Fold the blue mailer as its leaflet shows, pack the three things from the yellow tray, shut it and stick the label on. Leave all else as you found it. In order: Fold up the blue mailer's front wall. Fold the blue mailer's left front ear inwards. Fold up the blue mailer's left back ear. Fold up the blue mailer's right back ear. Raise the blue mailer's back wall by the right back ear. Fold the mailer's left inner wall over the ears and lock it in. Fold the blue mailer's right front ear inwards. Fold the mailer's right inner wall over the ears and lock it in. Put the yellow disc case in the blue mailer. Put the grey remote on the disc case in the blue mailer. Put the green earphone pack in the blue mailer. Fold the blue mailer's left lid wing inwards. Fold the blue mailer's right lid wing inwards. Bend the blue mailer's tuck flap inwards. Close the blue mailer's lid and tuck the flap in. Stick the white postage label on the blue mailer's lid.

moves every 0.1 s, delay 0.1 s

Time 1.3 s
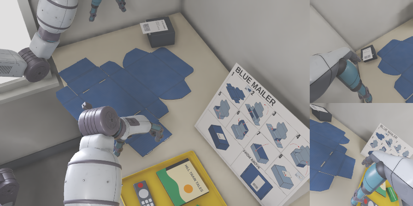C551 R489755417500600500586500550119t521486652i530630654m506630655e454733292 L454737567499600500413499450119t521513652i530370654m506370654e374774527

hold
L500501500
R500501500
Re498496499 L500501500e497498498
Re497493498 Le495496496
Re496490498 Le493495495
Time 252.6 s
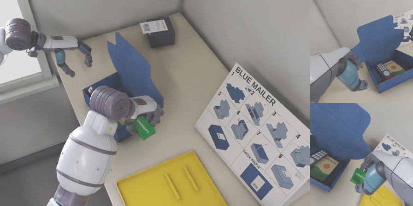C551 R490749436501600499575500567048t521522653i530590654m506590654e427753330 L432747496530595490420520444051t522478654i530407655m506407655e287742477

R473490540501480501500
R473499539501480501500
R474508538501480501500e510492510
R476516535501482501500e515491502
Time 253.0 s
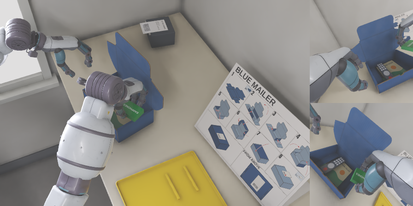C551 R479748452500600500553500585048t521522653i530590654m506590654e430750337 L432747496530595490420520444051t522478654i530407655m506407655e287742477

R481521530501485500500e510493502
R485523523501489501500
R489518516501492501500
R494510509501495500500
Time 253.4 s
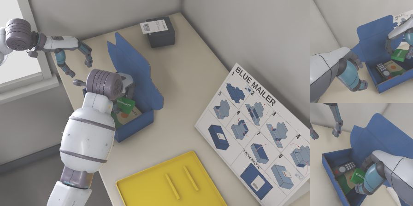C551 R473755462500600500538500593048t521522653i530590654m506590654e433748338 L432747496530595490420520444051t522478654i530407655m506407655e287742477

R498505503
hold
hold
hold
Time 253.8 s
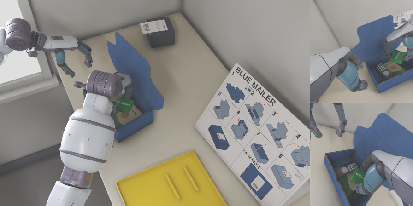C551 R472757463500600501536499593048t521522653i530590654m506590654e432748338 L432747496530595490420520444051t522478654i530407655m506407655e287742477

R500503501
R500508502
R501516502
R501523502500499500500
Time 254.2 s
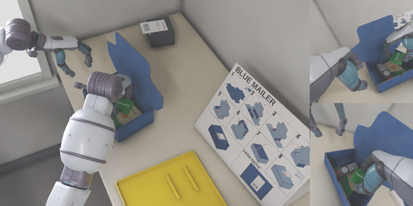C551 R472760463500600501536499593048t521522653i530590654m506590654e431749338 L432747496530595490420520444051t522478654i530407655m506407655e287742477

R501529501
R500531501
R500528500500500500500
R500522500
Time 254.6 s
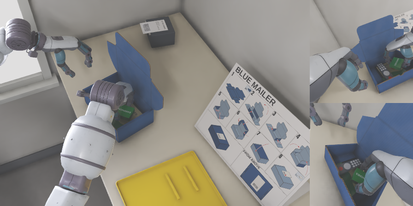C551 R472772464500600500535500594048t521522653i530590654m506590654e429751336 L432747496530595490420520444051t522478654i530407655m506407655e287742477

R500514500
R500508500
hold
hold
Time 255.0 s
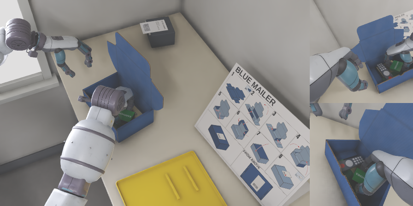C551 R472776464500600500535500594048t521522653i530590654m506590654e428752335 L432747496530595490420520444051t522478654i530407655m506407655e287742477

hold
R500501500
R500502500
R500503500
R500503500
R500503500
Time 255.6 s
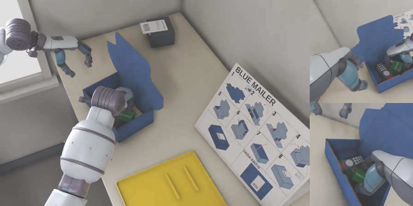C551 R472776464500600500535500594048t521522653i530590654m506590654e427752335 L432747496530595490420520444051t522478654i530407655m506407655e287742477

R500503500
R500500500
hold
hold
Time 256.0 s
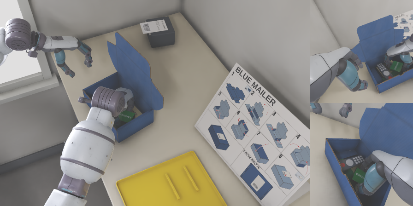C551 R472777464500600500535500594048t521522653i530590654m506590654e427752335 L432747496530595490420520444051t522478654i530407655m506407655e287742477

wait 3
Rt501505500i500497500m500498500
Rt500501500i500499500m500499500
Rt500499500i500501500m500501500
hold
Rt500499500i500501500m500501500
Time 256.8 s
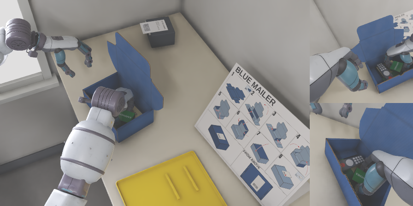C551 R472777464500600500535500594051t521520653i530592655m506592655e427752335 L432747496530595490420520444051t522478654i530407655m506407655e287742477

Rt500499500i500501500m500501500
Rt500496500i500504500m500504500
Rt500495500i500505500m500506500
Rt500495500
Rt500498500
Ri500501500
R500499500t500501500i500501500
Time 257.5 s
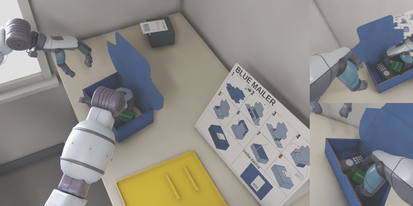C551 R472777464500600500535500594061t521516653i530597655m505598655e427752335 L432747496530595490420520444051t522478654i530407655m506407655e287742477

R500497500
R500492500
R499486500t500501500
R499476499t500501500
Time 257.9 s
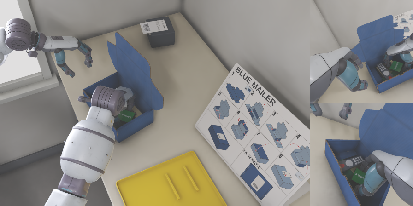C551 R472774464500600500535500594060t521517653i530598655m505598655e428752335 L432747496530595490420520444051t522478654i530407655m506407655e287742477

R498469499
R498465498
R497467498
R497474498
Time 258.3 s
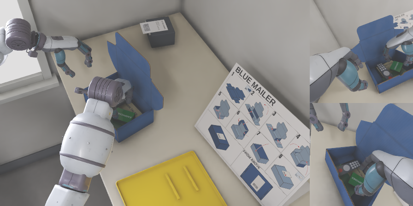C551 R471761463501600501535499594060t521517653i530598655m505598655e431749337 L432747496530595490420520444051t522478654i530407655m506407655e287742477

R498483498
R499492499
hold
hold
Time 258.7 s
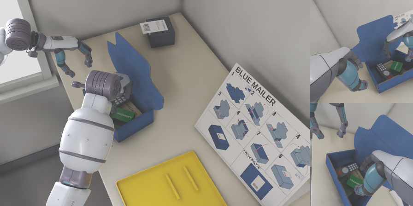C551 R471756463500600500535500594060t521517653i530598655m505598655e432748338 L432747496530595490420520444051t522478654i530407655m506407655e287742477

R500500500
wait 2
R498500498501502500500t500502500i500498500m500498500 L499500506499500499500
R496499496502505500500t500506500i500494500m500494500 L499500513498500497500
R492499493505510501500t500509500i500491500m500491500 L499501524496500495500
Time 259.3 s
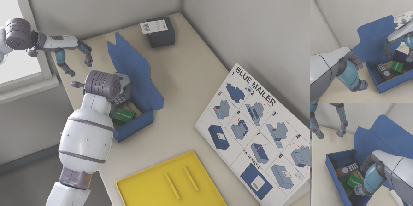C551 R470756462500600502539498592053t521521653i530594655m505594655e431749337 L432747499532594489420521443051t522478654i530407655m506407655e286741477

R488498491507513501500t500511500i500489500m500489500 L501502531494500493500
R486499488508516500500t500511500i500489500m500489500 L508502539492500492500
R485498487508518500500t500510500i500489500m500489500e475516480 L516504540490501492500
R484499486509519500500t500510500i500495500m500494500e481512476 L526506537489501493500
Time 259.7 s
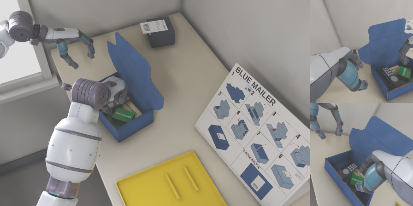C551 R464755457501599514559488580027t521533653i530581655m505581655e421756331 L436748514541588477422521442051t522478654i530407655m506407655e287739480

R485500486509518500500t500503500i500495500m500494500e476513479 L533508529489501495500
R486503487508516501500t500503500i500497500m500497500e469514485 L535509517491501496500
R487506489507514501500t500501499m500498499e474511486 L531508509492501497500
R490513493505511500500t501509498i500494499m500497499e481508485 L522506501495501497500
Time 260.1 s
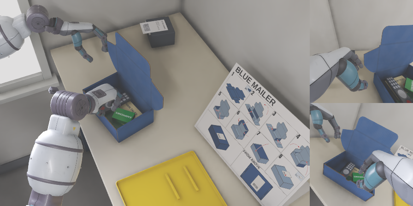C551 R459756454504597524574481565020t521537653i530577655m506577655e411761324 L449751520545583466421518441051t522478654i530407655m506407655e300738482

R494520495503507500500t500502500i500499500m501500500 L514504498497500498500
R497525498t500503500i500497499m500499500 L507503497
R499524499t499498501i500502500m500501500 L503501499
R500520500m500501500 L500500500500500500500
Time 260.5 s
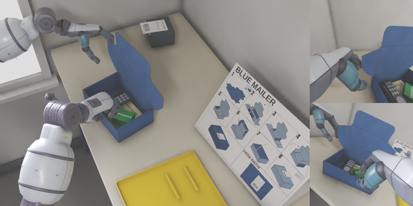C551 R458766452505596526578480559015t522540653i530575654m506576654e405763319 L453752519546581463422517440051t522478654i530407655m506407655e304739482

R500514500
hold
hold
R500500500
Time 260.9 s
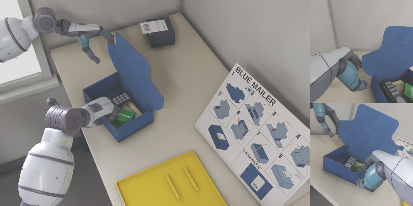C551 R458768452505596526578480559016t521540653i530576654m506577654e404763318 L452752519546581463422517440051t522478654i530407655m506407655e304739482

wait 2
Rt500503500i500498500m500497500
Rt500505500i500496500m500496500
Rm500495500
Rt500504500i500496500m500495500
Rt500504500i500496500m500495500
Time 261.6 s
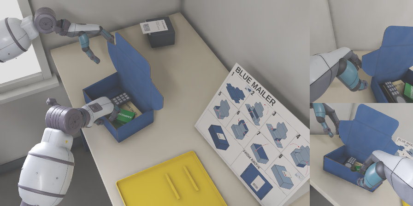C551 R458768452505596526578480559008t521544653i530573654m506572654e404763318 L452752519546581463422517440051t522478654i530407655m506407655e304739482

Rt500504500i500496500m500495500
Rt500504500i500496500m500495500
R500502500t500504500i500501500m500501500
R500505500t500504499i500497499m500498499
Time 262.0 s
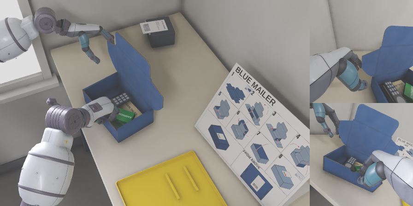C551 R458768453505596526578479559001t522548654i530569655m506568655e404763318 L452752519546581463422517440051t522478654i530407655m506407655e304739482

R500508500t501514494i500490496m500495497
R500509500t503524490i500483494m500490496
R501509500t503526488i499482492m501490495
R501510501
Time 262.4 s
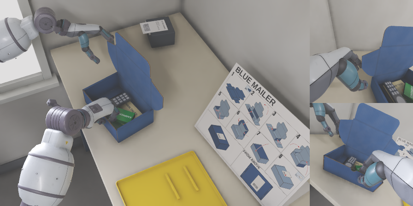C551 R458769453506596527578479559000t522550652i530568654m505568654e403763318 L452752519546581463422517440051t522478654i530407655m506407655e304739481

R502512501
R502512501m500491496
R502512501
hold
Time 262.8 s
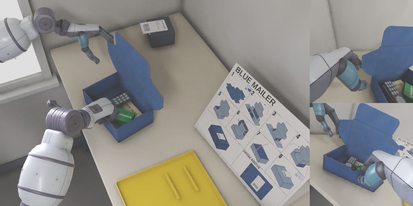C551 R458770453506596527578479559000t522551652i528568654m506567654e403763318 L452752519546581463422517440051t522478654i530407655m506407655e304739481

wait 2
L501499500
R502513501 L499498498
L495498494
L491497492
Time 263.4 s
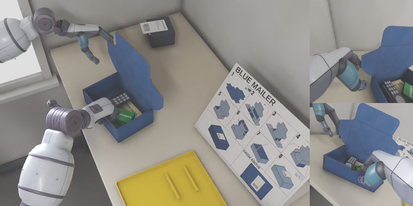C551 R458770453506596527578479559000t522551652i528568654m506567654e403763318 L451752517546581463422517440051t522478654i530407655m506407655e302739481

R501513500 L487498489
L485498486
L485500482
L487499481i500502500
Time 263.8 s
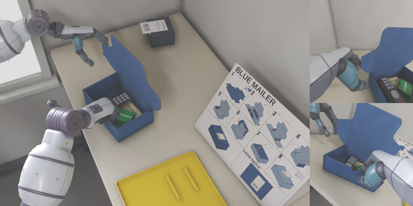C551 R458770453506596527578479559000t522551652i528568654m506568654e403764318 L445751513546581463422517440052t522478654i530405655m506407655e295741479

L492499479i501503500
R502513501 L498500477i501504500
L506500476
L512500476501501500500i500505500
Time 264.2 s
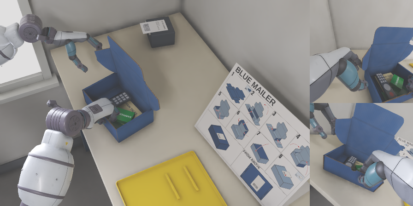C551 R458770453506596527578478559000t522551652i528568654m506568654e403764318 L442751502546581463422517440051t522478654i530406655m506407655e291743475

L517500478504500499500
L520501478507499499500i501503499
L521502479511498498500
R501514500 L522503481514498496500
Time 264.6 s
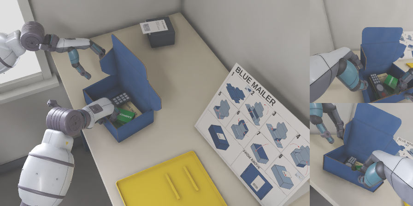C551 R458770453506596527578478559000t522551652i528568654m506568654e403764318 L448751495547583469423522440049t522478654i530409654m506407655e296748470

L522505484516498493500i500499500
L522506489516498491500
L522507495514499489500i500497501
L523508501513499487500
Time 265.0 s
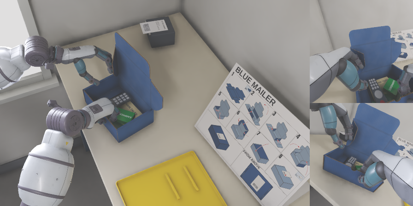C551 R458770453506596527578478559000t522551651i528568654m506568654e403764318 L456752490556582488428542445049t522478654i530410654m506407655e300754460

L521509506511499487500i500497501
L519508508509500488500i500497500
L516505509506500491500
L513504509504500495500
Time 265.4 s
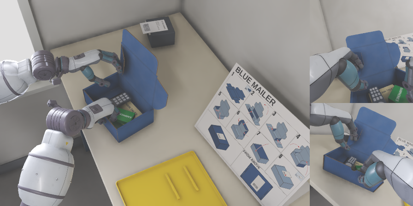C551 R458770453506596527578478559000t522551651i528568654m506568654e403764318 L465754492571571500438562453050t522478654i530407655m506408654e302757454

L508502506502500498500
L505501504m500498500
L503502502
L503502502
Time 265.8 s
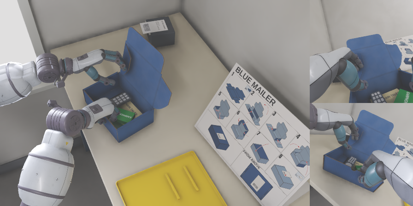C551 R458770453506596527578478559000t522551651i528568654m506568654e403764318 L467754494572569502439565454050t522478654i530406655m506409654e304757454

Lm500496501
Li500501500
R501515500 L501502502
L499502502498500501500m500495501
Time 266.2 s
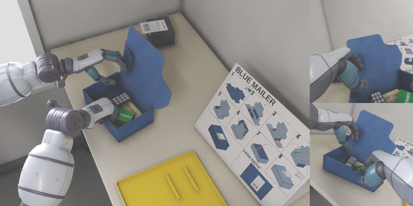C551 R458770453506596527578478559000t522551651i528568654m506568654e403764318 L467754494572569502439565454050t522478654i530407655m506408654e304757454

L492500501496501503500
L485499500495501505500
L477496499493502507500
L471495497491502508500
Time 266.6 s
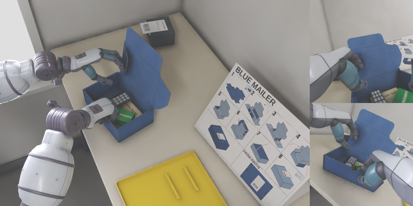C551 R458770453506596527578478559000t522551651i528568654m506568654e403764318 L462753493569572498436560452051t522478654i530407654m506404655e298755458

L466491497491501509500m500502500
L463490495492501510500i500499500
L465489495494500510500
L469489496495500509500
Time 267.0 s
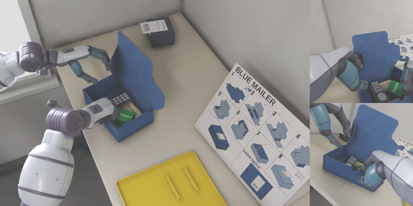C551 R458770453506596527578478559000t522551651i528568654m506568654e403764318 L448749491560579489429546447051t522478654i530407654m506406655e287751464

L478493496496500507500
L485495498497500505500
hold
L499500501
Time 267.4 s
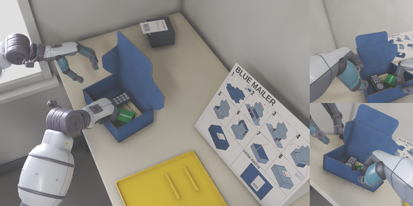C551 R458770453506596527578478559000t522551651i528568654m506568654e403764318 L439746489554583486427538444051t522478654i530407654m506406655e282748466

L501502501
hold
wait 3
L503502502
hold
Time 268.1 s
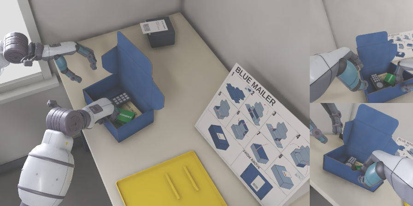C551 R458770453506596527578478559000t522551651i528568654m506568654e403764318 L438746489554583485426538444051t522478654i530407654m506406655e282748466

hold
hold
L503503505499500501500
L505505511497500502500
L508508518494501503500
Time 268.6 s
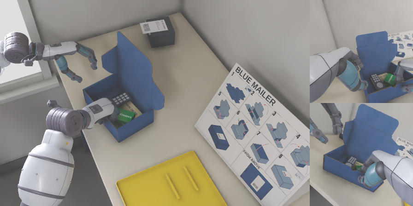C551 R458770453506596527578478559000t522551651i528568654m506568654e403764318 L439747491553583484426536443051t522478654i530407654m506406655e283747468

L510510521492501504500
L513510519490501504500
L515509513489502503500
L517508502492501502500
